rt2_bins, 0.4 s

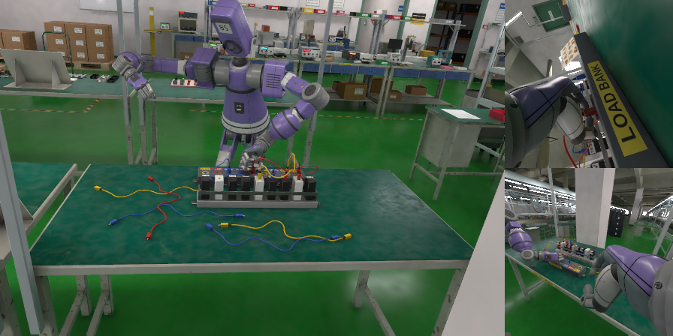R 423 -294 268, -16 56 -81, 81 55 22, 9, tips 17 30 106, 18 64 108, 6 44 74, -10 40 66. L 560 206 61, 83 46 -33, -51 86 -7, 9, tips 17 -30 106, 18 -63 109, 7 -44 67, -10 -42 59. Base. Camera 1934 471 692, -90 -18 -40, -22 97 7

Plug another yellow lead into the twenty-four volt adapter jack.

0 128 128 128 128 128 128 231 128 128 128 128 128 128 128 128 128 128 128 128 126 127 131 128 128 128 230 128 128 128 128 128 128 128 128 132 128 129 131 128 128 128
